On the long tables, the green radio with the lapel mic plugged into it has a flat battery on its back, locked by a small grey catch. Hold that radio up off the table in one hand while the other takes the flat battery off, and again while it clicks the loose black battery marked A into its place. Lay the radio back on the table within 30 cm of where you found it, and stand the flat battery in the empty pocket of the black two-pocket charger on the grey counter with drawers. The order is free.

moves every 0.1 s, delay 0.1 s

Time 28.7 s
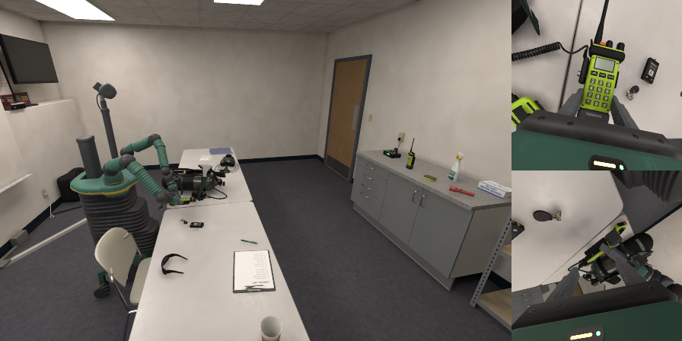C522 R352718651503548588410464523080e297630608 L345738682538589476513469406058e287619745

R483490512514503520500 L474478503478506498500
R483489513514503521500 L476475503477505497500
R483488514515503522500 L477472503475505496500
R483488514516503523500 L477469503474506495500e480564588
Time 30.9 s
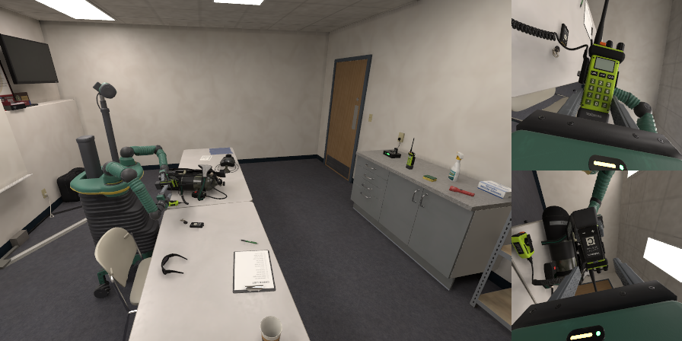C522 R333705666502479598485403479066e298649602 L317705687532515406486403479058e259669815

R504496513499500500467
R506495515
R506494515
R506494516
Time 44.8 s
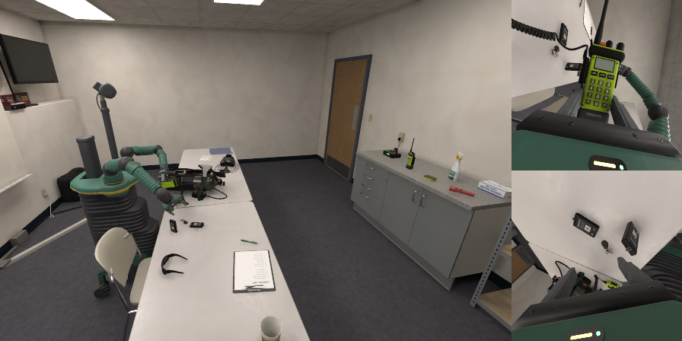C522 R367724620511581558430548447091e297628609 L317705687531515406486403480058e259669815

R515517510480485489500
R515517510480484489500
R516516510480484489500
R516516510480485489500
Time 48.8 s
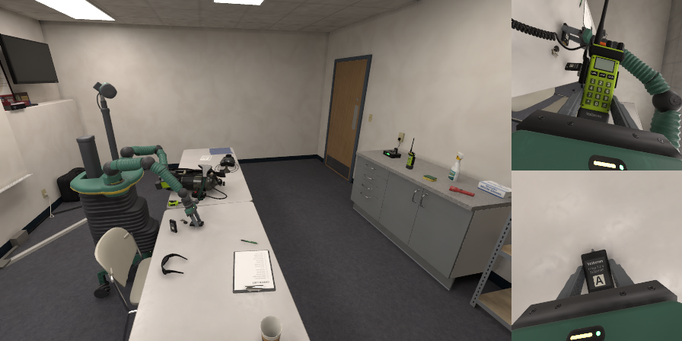C522 R394757630534594498493501400054e313636637 L317705687531515406486403480058e259669815

R479463512515499499500
R471471518522499498500
R466476521527498497500
R464476523529497497500
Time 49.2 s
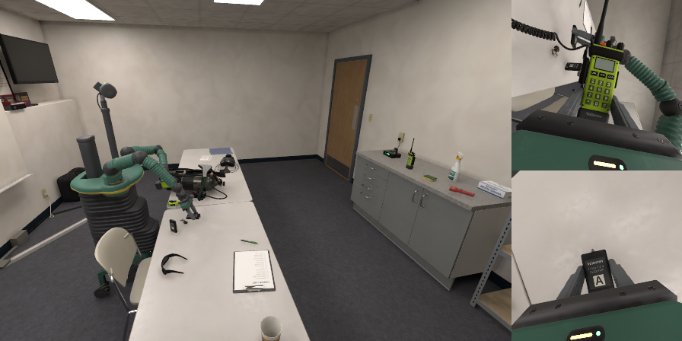C522 R385744636536591520494523403054e302626618 L317705687531515406486403480058e259669815

R463475523530497497500
R462475524530497496500
R462474524530498496500
R463473523530498496500
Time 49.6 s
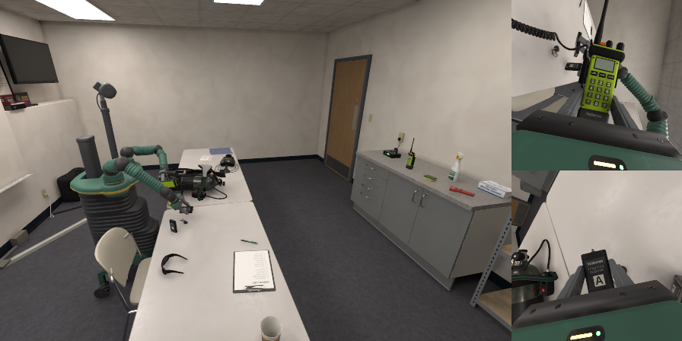C522 R370735645539574555499560420054e283634592 L317705687531515406486403480058e259669815

R463473523530498496500
R462473523530498496500
R462473522530497496500
R462472521530497497500
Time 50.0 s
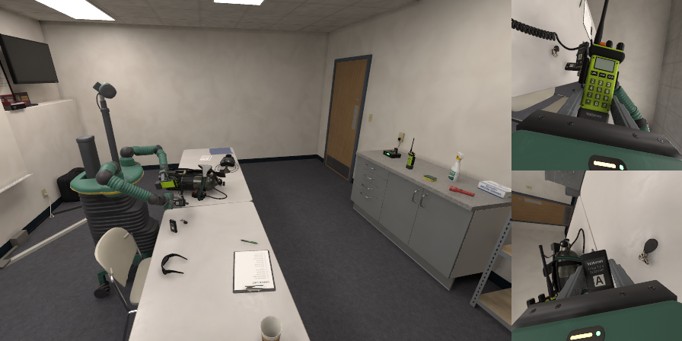C522 R355725654540543581505587451054e264651579 L317705687531515406486403480058e259669815

R462472520530498497500e461552490
R462473519529498497500
R462473519528497496500
R465474520526498497500
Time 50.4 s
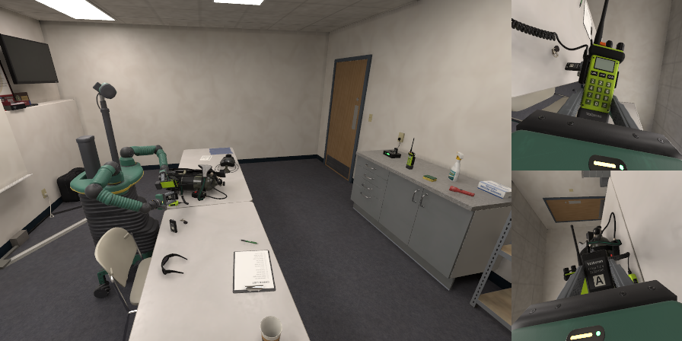C522 R339714662539504592510599491054e249671577 L317705687531515406486403480058e259669815

R472477525521498498500
R481481529515498498500
R490488527508499499500
R496492521
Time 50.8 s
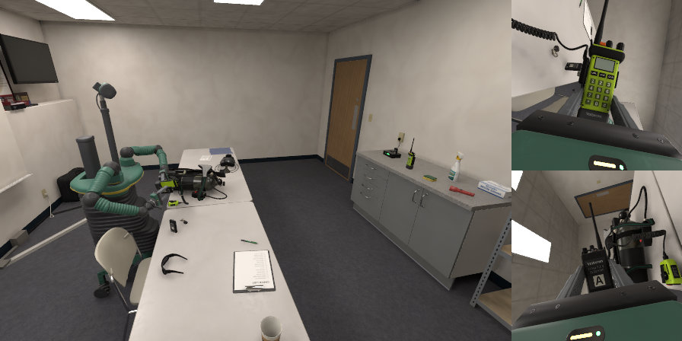C522 R330706672536477590513597519054e244683579 L317705687531515406486403480058e259669815

R498496511
hold
R498498501
hold
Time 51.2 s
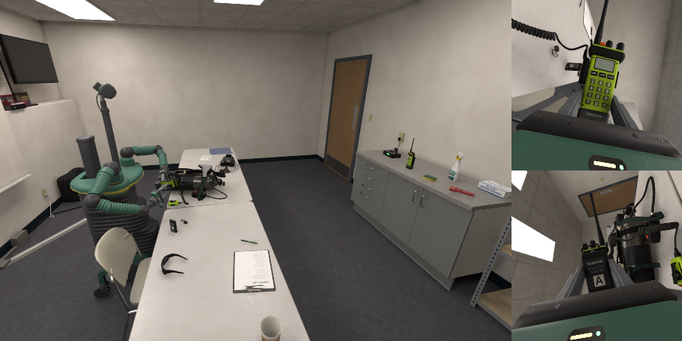C522 R329705676537477590513597520054e244684580 L317705687531515406486403480058e259669815

hold
R499497503
R499497505
R498496510
R498496513
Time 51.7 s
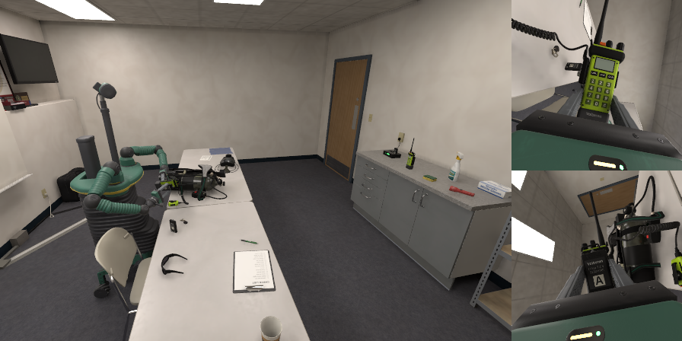C522 R329704677537477590513597519054e245685580 L317705687531515406486403480058e259669815

R498496514
R497496512
R495496509
R494497506
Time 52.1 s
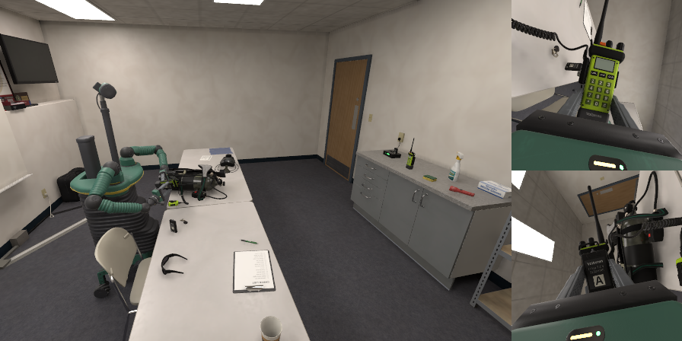C522 R329704683537477590513597520054e245686581 L317705687531515406486403480058e259669815

R492498503500500499500
R490499502
R490499502
R490499502
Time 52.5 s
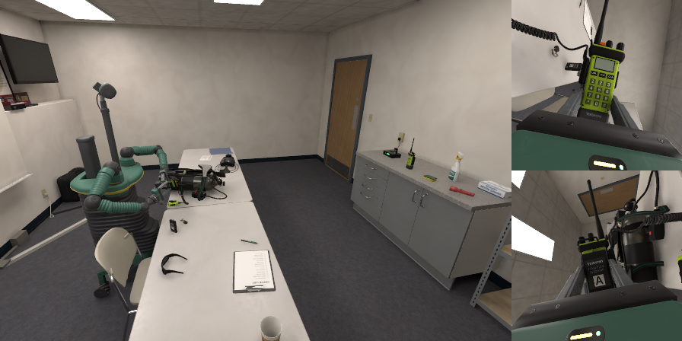C522 R326704684537477590514597519054e243686581 L317705687531515406486403480058e260668815

R490499502
R490499502
hold
R494498503
